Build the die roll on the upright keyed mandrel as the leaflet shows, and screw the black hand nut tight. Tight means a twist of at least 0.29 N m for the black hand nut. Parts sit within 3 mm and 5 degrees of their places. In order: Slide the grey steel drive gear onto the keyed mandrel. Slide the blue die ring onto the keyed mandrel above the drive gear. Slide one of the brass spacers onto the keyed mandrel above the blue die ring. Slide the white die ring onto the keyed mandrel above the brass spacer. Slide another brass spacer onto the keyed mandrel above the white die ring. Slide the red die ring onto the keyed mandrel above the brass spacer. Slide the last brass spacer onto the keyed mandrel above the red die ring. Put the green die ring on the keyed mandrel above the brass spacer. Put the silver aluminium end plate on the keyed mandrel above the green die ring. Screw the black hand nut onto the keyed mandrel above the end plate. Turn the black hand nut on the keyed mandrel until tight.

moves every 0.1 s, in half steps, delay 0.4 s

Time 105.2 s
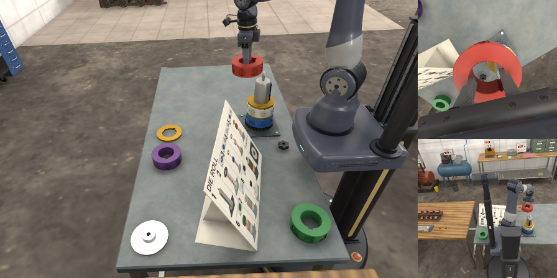C541 R533624503505600499529500596045e586526458

R512502504
hold
R500498500
hold
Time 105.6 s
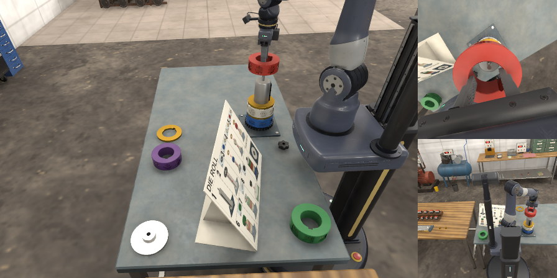C541 R548627508500600500527500596045e595524453

R500498500
hold
hold
R500506500
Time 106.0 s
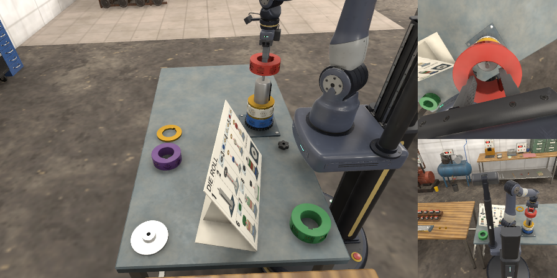C541 R549627508500600500527500596045e596524452

R500518500
R500528500
R500534500
R500536500
R500534500
R500526500
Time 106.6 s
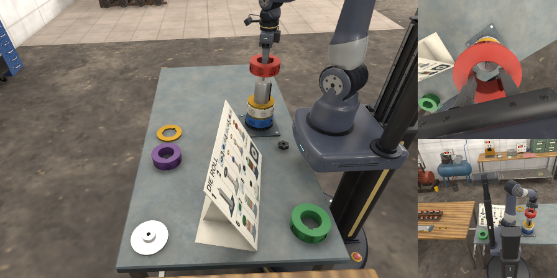C541 R548630508500600500527500596045e594524454

R500518500
R502510501
R503508500
R501508498
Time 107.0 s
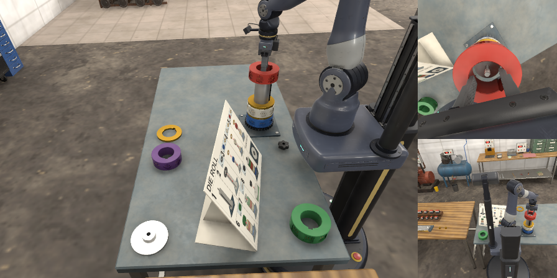C541 R548638508500600500527500596045e590525459

R500510500500500500490
R500506500500500500490
R500500500500500500490
R501498498500500500493
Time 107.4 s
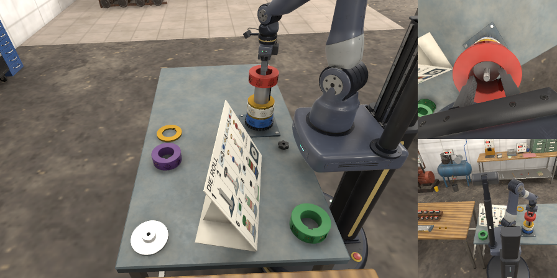C541 R549641508500600500527500596045e589526460

hold
hold
hold
R497492500
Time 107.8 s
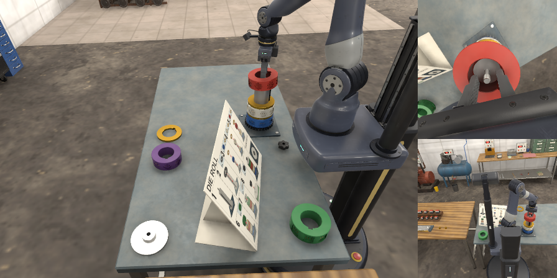C541 R548643508500600500527500596031e589526461

R494482501
R494470501500504497500
R493458502499508492540
R484464508493516479540
R475480516489526466540
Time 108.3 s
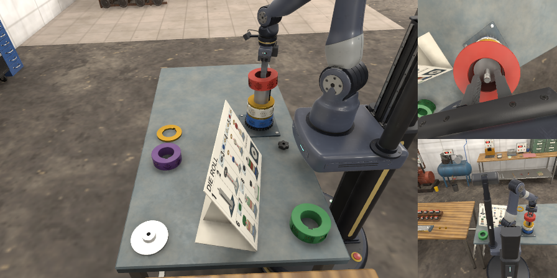C541 R548641508500600500527500596028e589526460

R474494520486532460540
R479500519484534459540
R487502520481534459540
R489504520477536461540
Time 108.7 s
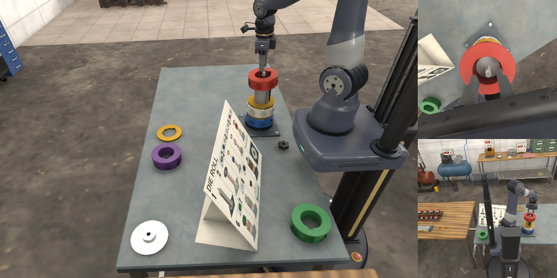C541 R545634509511599496536500593044e585527463

R494512521476536463535
R497518520476536466500
R501530518477534468500
R503542515477530474500
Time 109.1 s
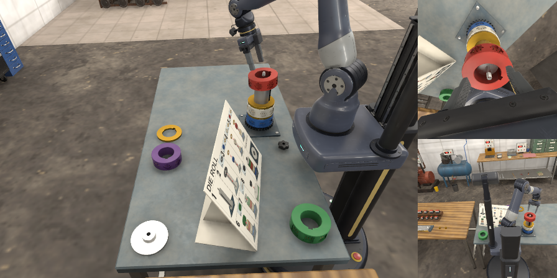C541 R541634513534592481556497583075e572533475

R508552506484522482500
R509552495492512491500
R510540488
R510524488
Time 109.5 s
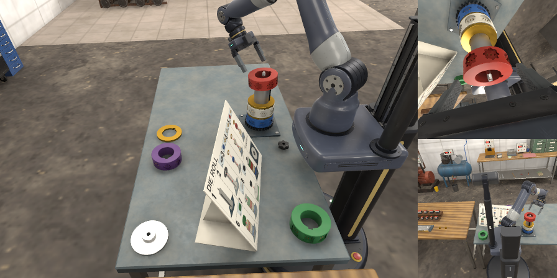C541 R540638517547575454575493566110e560546491

R506510492
hold
R501500498
hold
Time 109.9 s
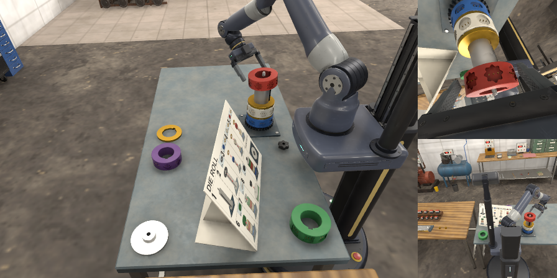C541 R542649517548567443581491558110e556556500

hold
hold
R500498497
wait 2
R501500498
hold
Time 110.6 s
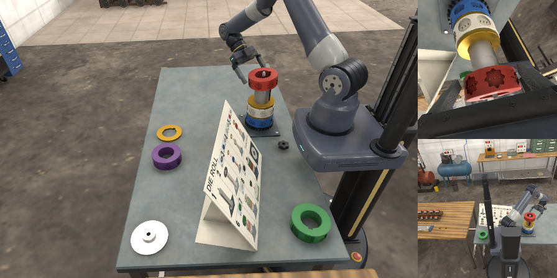C541 R543650516548567444581491558110e556555500

hold
R507500491497500500500
R512502482497500500489
R512502482
R511500486
R512500484497502500500
R512500484497504500500
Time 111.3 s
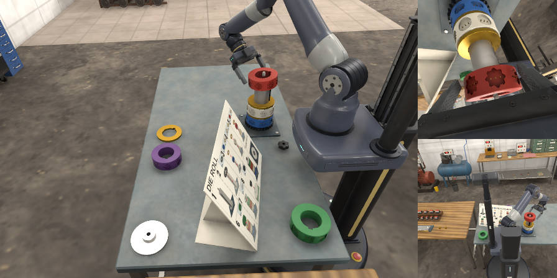C541 R544651515548566443581492558110e557555499

R514500486498512499504
R516500487498522499500
R517500488498532499500
R517500488500536500500
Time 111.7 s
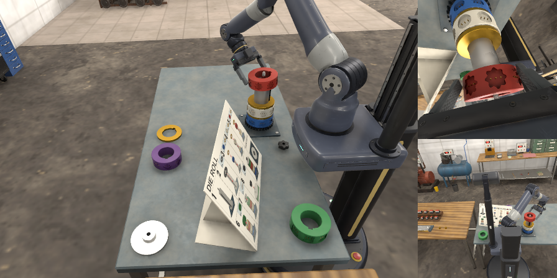C541 R544651514547567443581492558106e557554499

R514502488501532506500
R513504487501526508500
R508504486499520507500
R507504485497514507500
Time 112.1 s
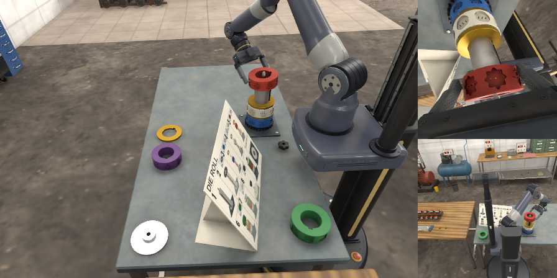C541 R545650515537568437589492544107e562552501

R506504487496508505500
hold
hold
R505504484490498500500
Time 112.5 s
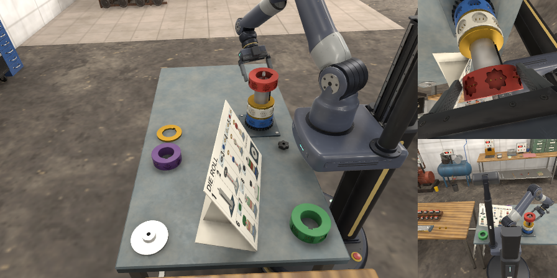C541 R546651515523571434595497530107e566550501

R505508484484496498500
R505516484487496497500
R505526484
R505536484
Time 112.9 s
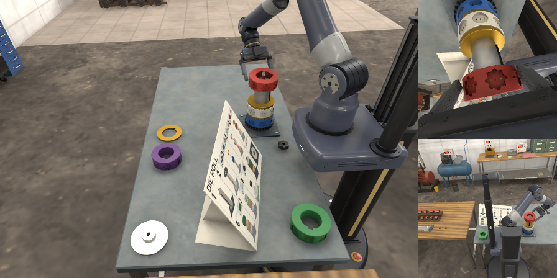C541 R546651515519571432596500527107e567551502

R505548484
R505554484496502499500
R505554484
R504552485
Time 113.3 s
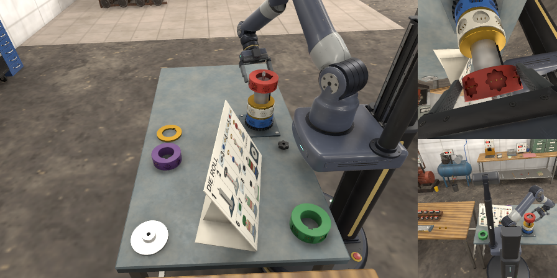C541 R546653515521567428596501529107e566554505

R504544485
R504532485
R504520485
R504512485
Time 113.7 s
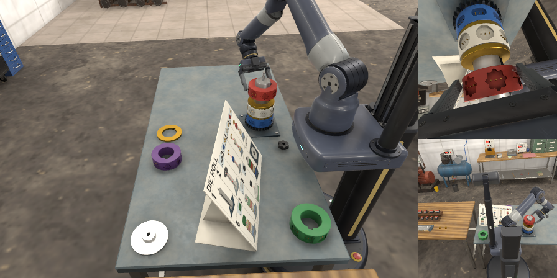C541 R546664515521566428595501530107e563560509

hold
hold
R503502493498502499510
R500502503
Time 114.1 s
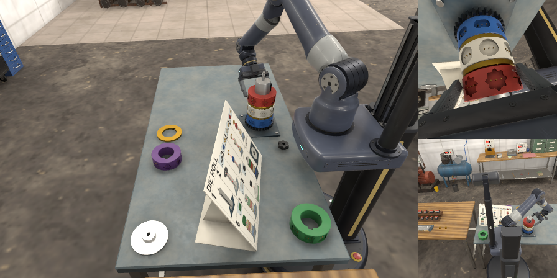C541 R546671515522566428595501530107e561564512

R493496522
R488486541
R485478554
R475474560502498501460
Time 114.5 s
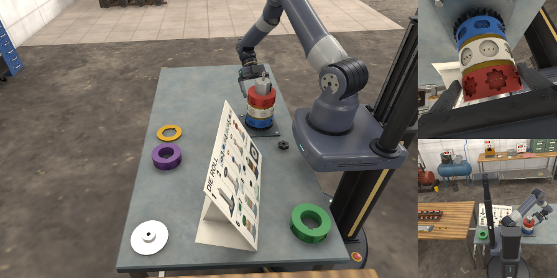C541 R547671515522566428595501530110e561565512

R446488539516486505460
R417506508528470510460
R394518482531460512460
R387526466527454514460
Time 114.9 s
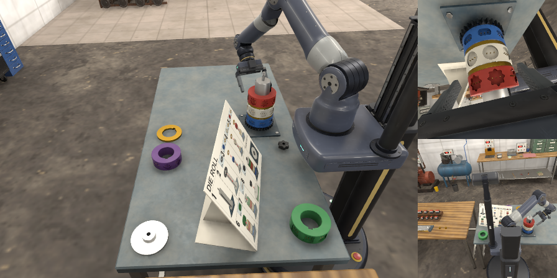C541 R544668524522566428596501529110e561568514

R387530459523452516460
R387530456522452517460
R385530454521452522465
R385530454518452522500
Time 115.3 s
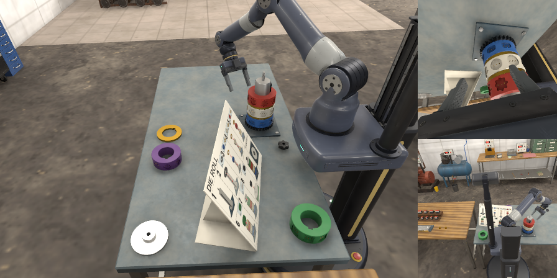C541 R524670526531579447586500551078e551569508

R385530454517452524500
R384532453514452527500
R385532454512450527500
R387534456509450527500
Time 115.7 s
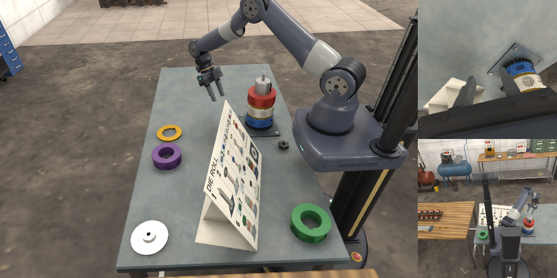C541 R496677515534591476558500581037e533573492

R387540456506452528500
R390544458503454528500
R403548464500460526500
R421548470499466520500
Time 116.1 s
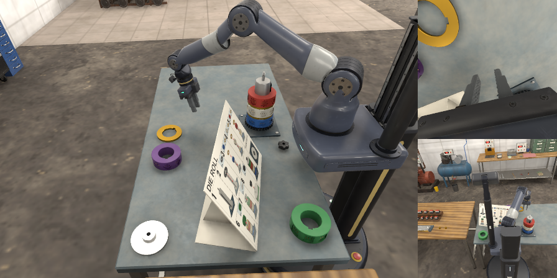C541 R474684506523597493529500596029e526577482

R445540479500476516500
R466526488500486510500
R487510497
R497502500499498502500
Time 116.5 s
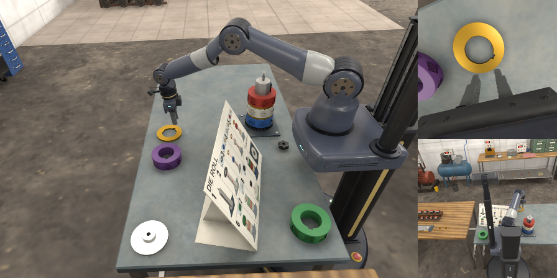C541 R449695496505600500493500600029e516593474

hold
hold
hold
hold
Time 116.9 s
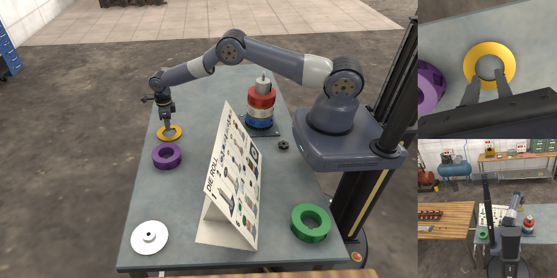C541 R444698495501600500487500599029e515597473

R504498501
hold
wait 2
R500514503
R499528507
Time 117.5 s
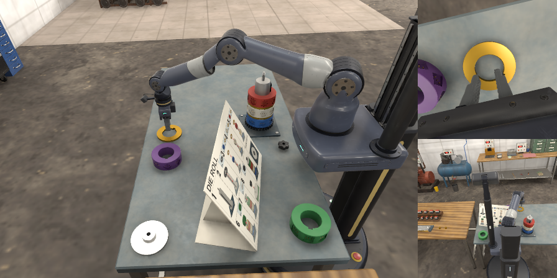C541 R445698495500600500487500599029e515597473

R501536506
R500530503
R502522501
R500510500500500503536
R501506498
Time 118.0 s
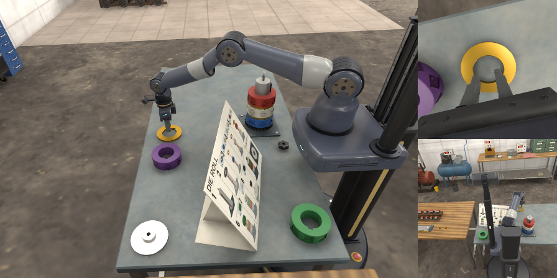C541 R444702496501600500487500599029e514602474

hold
R502500501
hold
hold
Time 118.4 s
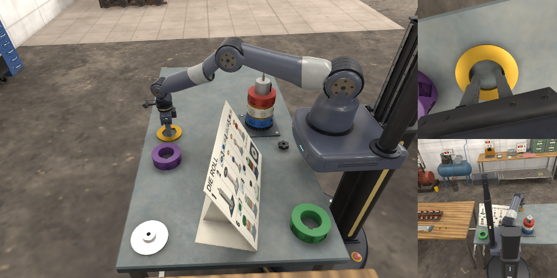C541 R444707496500600500487500599033e514604474

hold
R502498501
R502494501
R502486501
R503474500
R501458498
R501448498
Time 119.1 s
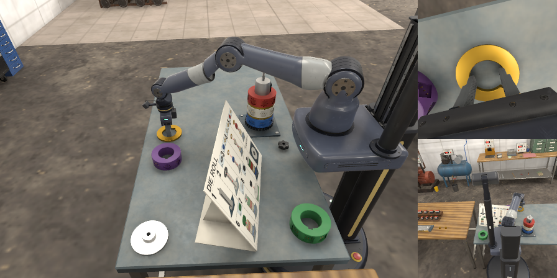C541 R444707496500600500487500599044e514604474

R500444500
R500448500
R503460500
R503472500
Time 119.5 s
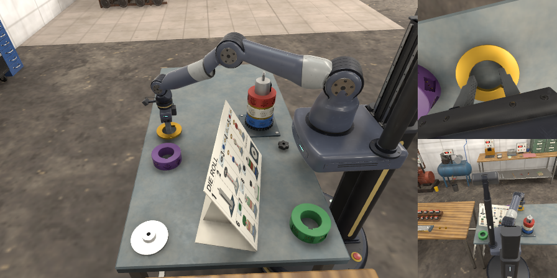C541 R444700496500600500487500599044e515598474

hold
R500492500
hold
hold
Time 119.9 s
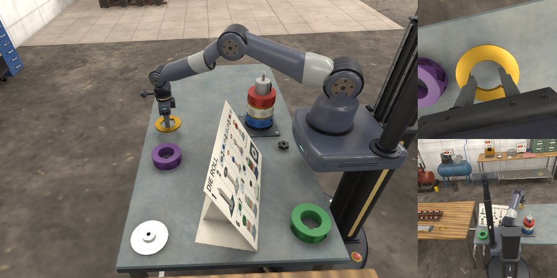C541 R444692496500600500487500599044e516593474

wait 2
R507482501
R514466501500502500500
R533444503501506498500
R555430505500508497500
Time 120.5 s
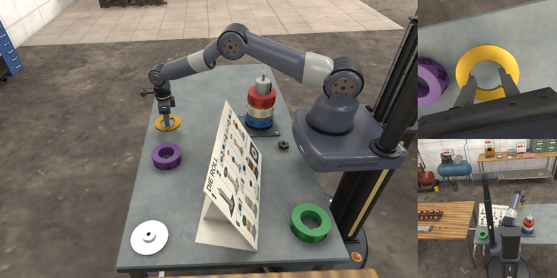C541 R444692496500600500487500599044e516593474

R578420508500512497500
R594418511500514497500
R604416511500516497500
R607416511500516497500
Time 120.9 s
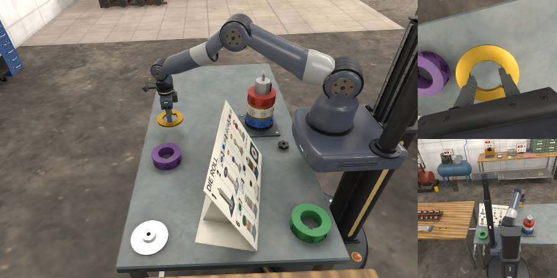C541 R449684497500600500489500599044e518585473

R605420512501516496500
R610420513499516494500
R610422513498516496500
R611422512498518496500
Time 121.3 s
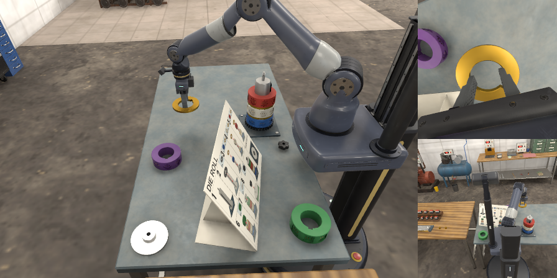C541 R472666499502600500501500600044e535557473

R611424512501518496500
R610426513501516496500
R614428514500516497500
R617436514498518499500
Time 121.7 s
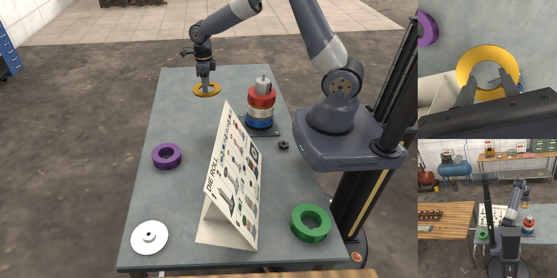C541 R495649502504600499514500599044e554541471

R621452512500518500500
R621470512500518503500
R615490510502518504500
R598504509503514505500
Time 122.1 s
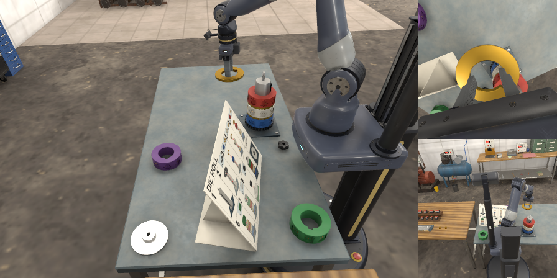C541 R519635505506600498527500596044e575530465

R567508505503510505500
R540506504502506504500
R519502502
hold
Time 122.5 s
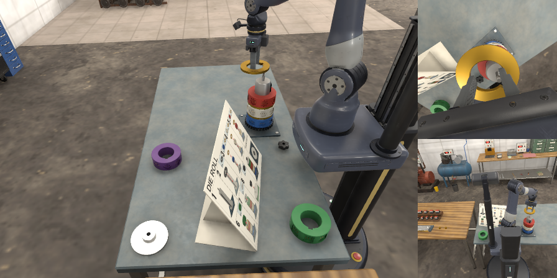C541 R543632507502600499538500592044e590525457

hold
hold
hold
hold
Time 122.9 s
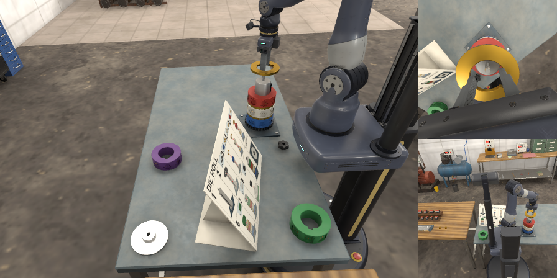C541 R549634508500600500540500591044e593525455

R499508502
R499520502
R499530502
R500532500
R500532500
R500530500500502500500
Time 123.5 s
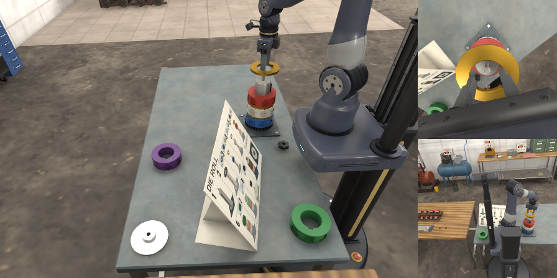C541 R548634508500600500540500591044e593525456

R502524501
R502516501
R500512500
R500510500500500500490
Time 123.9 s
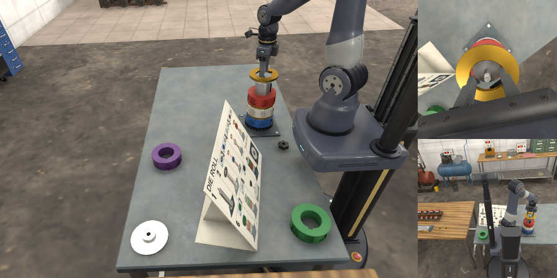C541 R548643508500600500541500591044e588526462

R501504498500500500490
hold
hold
hold
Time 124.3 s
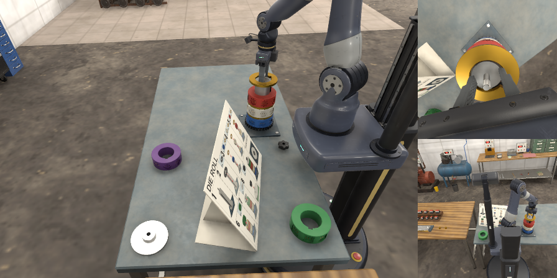C541 R548647508500600500541500591044e586527464

R500492500
R497482500498500499540
R488472506497506490540
R480472512492512481540
R478480515485520470540
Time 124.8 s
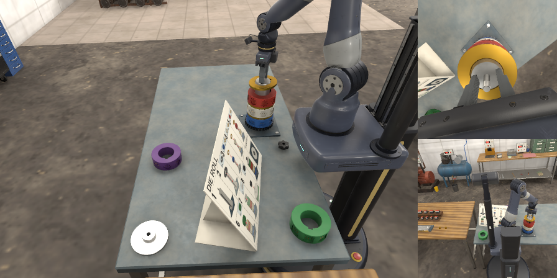C541 R548648508500600500541500591034e586527464

R482492516482526462540
R483498517478528460540
R486500517477528461500
R492504517474528462500
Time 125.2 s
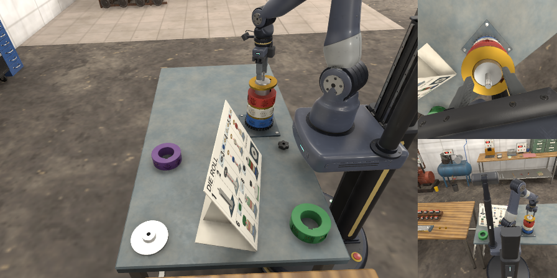C541 R546643509507600497545499589061e584527465

R496508517474530462500
R499514517473532463500
R502522514472530468500
R506534505478522477500
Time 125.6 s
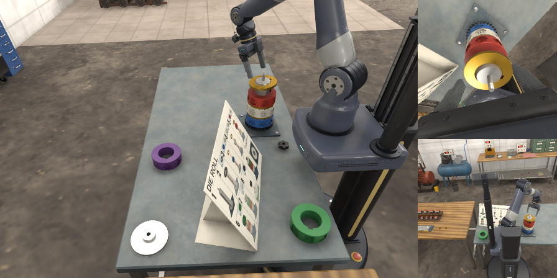C541 R542642514535591475564497577102e567538482

R509542495486514486500
R512532489493508492500
R512518489
R507508491
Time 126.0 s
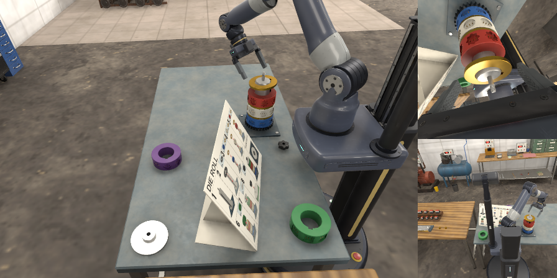C541 R542645517547574452577492563110e559549494

hold
hold
hold
hold
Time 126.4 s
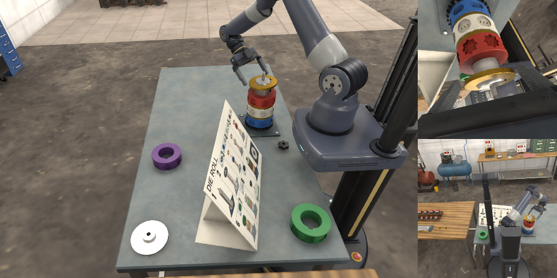C541 R544652515548567443581491558110e556556500

hold
hold
R500500497
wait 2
R500498500
hold
R502502497494500501500
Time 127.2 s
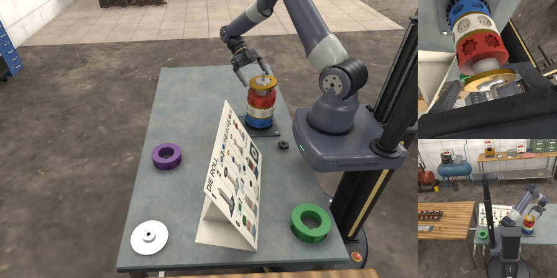C541 R544653515548567444581491558110e556556500

R505504494490500500500
R509502492
R510500488497500500489
R510498488500500500500
R509498489
R510498488500502500500
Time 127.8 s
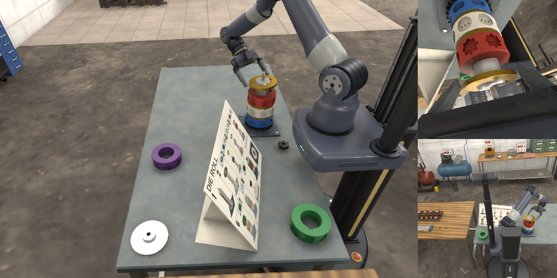C541 R544653514548565441581493558110e556557501

R510498488498504499500
R512498489500512497504
R513498490500522497500
R513498490500530500500
